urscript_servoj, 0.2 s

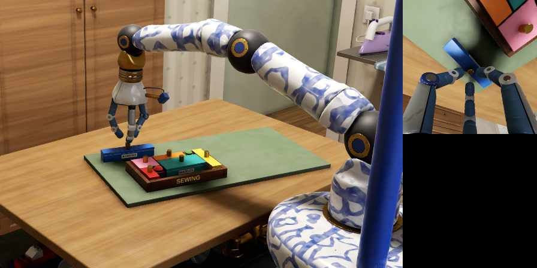R joints -1 66 23 38 -21 77 -75, 706 101 77, 4 2 -100, -2 100 2, 25, tips 0 -20 146, 18 10 147, -18 10 147. Torso joints 527. Base. Camera -575 1094 720, 66 -65 -37, -69 -72 4
servoj([-0.0226, 1.1440, 0.4084, 0.6643, -0.3715, 1.3365, -1.3147])
rq_move(210)
set_thumb([0.000, -0.020, 0.146])
set_index([0.018, 0.010, 0.147])
set_middle([-0.018, 0.010, 0.147])
set_torso([0.527])
set_base([0.000, 0.000, 0.0000])

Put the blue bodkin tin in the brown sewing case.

servoj([-0.0202, 1.1487, 0.4056, 0.6939, -0.3728, 1.3036, -1.3071])
rq_move(224)
set_thumb([0.000, -0.017, 0.145])
set_index([0.014, 0.007, 0.145])
set_middle([-0.013, 0.007, 0.145])
set_base([0.000, 0.000, 0.0002])
